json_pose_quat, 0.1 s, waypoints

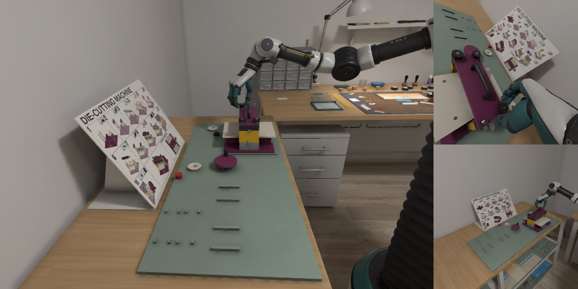R 522 -627 141, -1 0 -100, 100 6 -1, 31, tips 14 24 124, 24 70 125, 6 70 125, -10 40 66, -21 39 59. Base. Camera 1035 250 455, -37 -82 -44, -90 43 -4
{"arm": {"position": [0.522, -0.627, 0.141], "rotation": [0.002, -0.687, -0.727, 0.002], "gripper": 0.031, "thumb": [0.014, 0.024, 0.124], "index": [0.024, 0.070, 0.125], "middle": [0.006, 0.070, 0.125], "ring": [-0.010, 0.040, 0.066], "little": [-0.021, 0.039, 0.059]}, "base": [0.000, 0.000, 0.000]}

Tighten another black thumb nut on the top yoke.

{"arm": {"rotation": [0.003, -0.689, -0.725, 0.000], "gripper": 0.022, "thumb": [0.015, 0.028, 0.124], "index": [0.023, 0.066, 0.125], "middle": [0.006, 0.065, 0.125], "ring": [-0.010, 0.040, 0.064]}}
